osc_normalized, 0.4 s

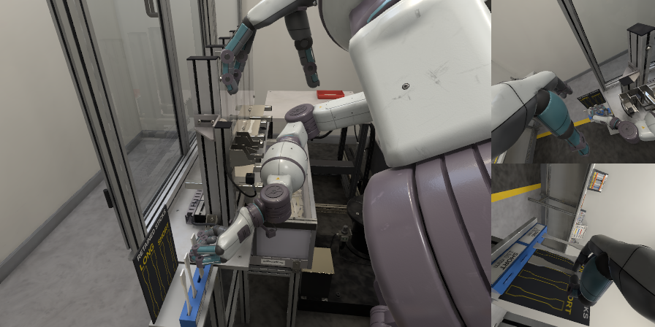R 628 404 422, 92 30 -26, -29 95 8, 0, tips 24 44 134, 27 70 136, 9 55 81. L 439 335 852, 0 0 -100, -88 -47 0, 119, tips 21 14 152, 30 -130 154, 6 -130 154. Base. Camera 252 825 984, 39 -77 -50, -90 -43 -3

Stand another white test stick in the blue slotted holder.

[0.020, 0.009, -0.039, 0.029, -0.046, 0.014, 1.00, 0.000, 0.000, 0.000, 0.000, 0.000, 0.000, 0.000, 0.000, 0.000, 0.000, 0.000, 0.000, 0.000, 0.000, 0.000, -1.00, 0.000, 0.000, 0.000, 0.000, 0.000, 0.000, 0.000, 0.000, 0.000, 0.000, 0.000, 0.000]
